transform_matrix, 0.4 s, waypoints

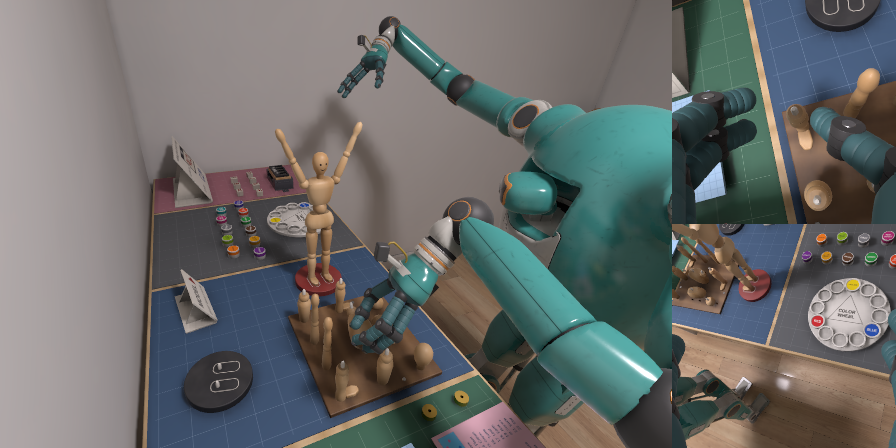R 442 -500 419, 43 61 -67, 61 -74 -28, 126, tips 0 -75 146, 12 74 147, -12 74 147. L 503 227 166, 65 22 -72, 9 -97 -22, 35, tips 0 26 145, 12 -26 146, -12 -26 146. Base. Camera 580 623 584, -6 -87 -49, -100 5 4
right matrix: 0.662 0.613 0.431 0.442 0.288 -0.739 0.609 -0.500 0.692 -0.279 -0.666 0.419; gripper: 0.126; thumb: 0.000 -0.075 0.146; index: 0.012 0.074 0.147; middle: -0.012 0.074 0.147
left matrix: 0.752 0.089 0.653 0.503 -0.079 -0.971 0.224 0.227 0.654 -0.220 -0.723 0.166; gripper: 0.035; thumb: 0.000 0.026 0.145; index: 0.012 -0.026 0.146; middle: -0.012 -0.026 0.146
base: 0.000 0.000 0.000

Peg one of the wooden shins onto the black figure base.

right matrix: 0.662 0.613 0.431 0.442 0.288 -0.739 0.609 -0.500 0.692 -0.279 -0.665 0.419
left matrix: 0.743 0.001 0.669 0.524 -0.149 -0.975 0.166 0.232 0.653 -0.223 -0.724 0.086; thumb: 0.000 0.025 0.145
